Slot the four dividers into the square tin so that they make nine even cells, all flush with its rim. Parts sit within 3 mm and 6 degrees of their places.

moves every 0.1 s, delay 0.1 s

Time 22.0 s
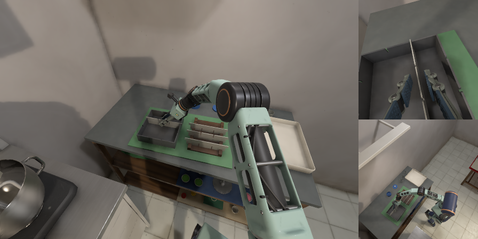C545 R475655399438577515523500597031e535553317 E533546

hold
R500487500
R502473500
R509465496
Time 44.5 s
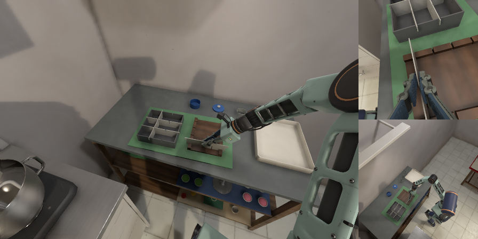C545 R533654361442580514524500597002e575529295 E533546

hold
hold
hold
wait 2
R500487500
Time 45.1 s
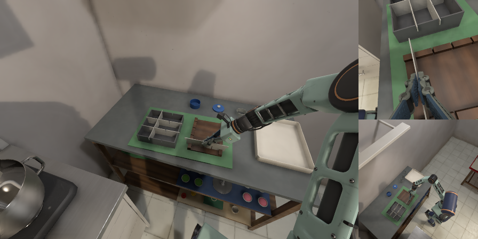C545 R533654361442580514524500597002e574529295 E533546

R500472500
R499461501500501500500
R495457503500503500500
R489468506500509501500
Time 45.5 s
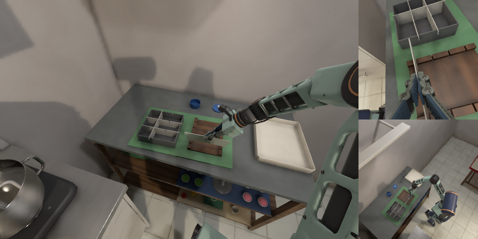C546 R532638361442580516526500596002e569521287 E533546

R483483510500515501500
R480493512501518502500
R479495512501518501500
R480496512501518501500
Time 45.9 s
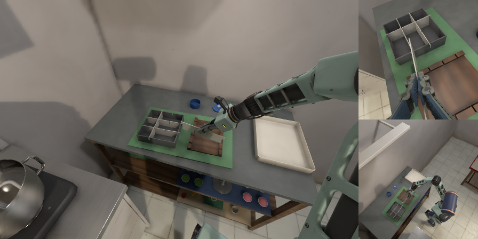C545 R523633366447579530549500587002e564515283 E533546

R480497512501518501500
R480499512500518501500
R480499511500517501500
R480500511500517500500
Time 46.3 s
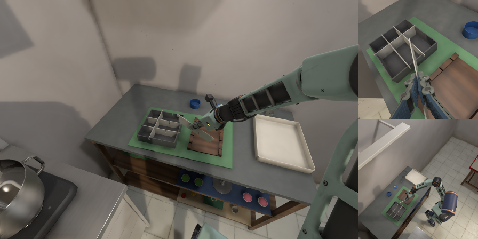C545 R514633371456578544571501570002e558514282 E533546

R480501511500518500500
R480501512500518500500
R480502512500518500500
R480503512500518500500
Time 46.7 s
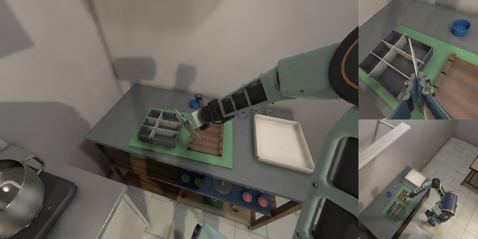C545 R505634376470579554588501548002e553514284 E533546

R480503512500517500500e483506512
R480502512499517500500e477506512
R480502511499518500500
R481504511500518500500
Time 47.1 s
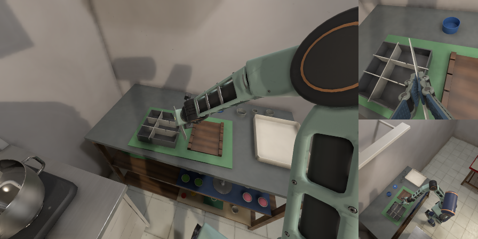C545 R498635380483580558596501526002e548517289 E533546

R480503512500517499500
R479503511500518499500
R480503510500518500500
R481503511500517500500
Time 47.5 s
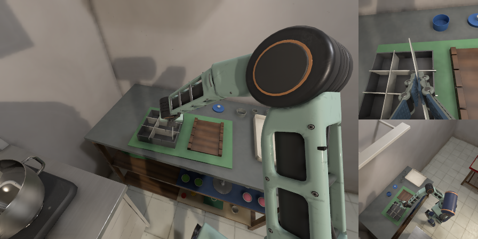C545 R488637386503580560600500495002e535525297 E533546

R483503510499515500500
R487507507500511500500
R492510504501507500500
R496507502
